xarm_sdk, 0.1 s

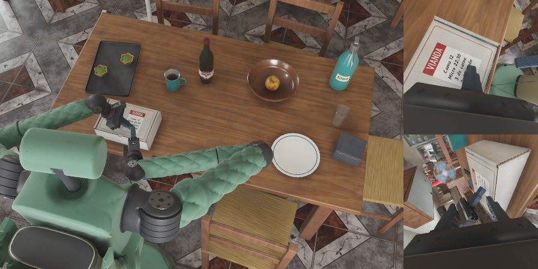R 510 60 160, 86 41 -30, -33 0 -95, 70. L 584 110 97, 9 -58 -81, -99 -15 0, 0. Base. Camera -309 -484 1809, 48 13 -87, 27 -96 0
right.set_servo_cartesian([509.6, 60.2, 160.5, -107.4, 7.8, -67.3])
right.set_gripper_position(538)
left.set_servo_cartesian([584.3, 110.3, 97.0, 179.9, -36.2, -81.3])
left.set_gripper_position(0)
base.move(0.0, 0.0, 0.0)

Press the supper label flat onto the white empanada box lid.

right.set_servo_cartesian([513.6, 31.8, 179.5, -104.7, 6.5, -67.0])
right.set_gripper_position(692)
left.set_servo_cartesian([587.8, 122.7, 127.4, 180.1, -35.9, -81.4])
left.set_gripper_position(162)
base.move(0.1, 0.1, 0.0)
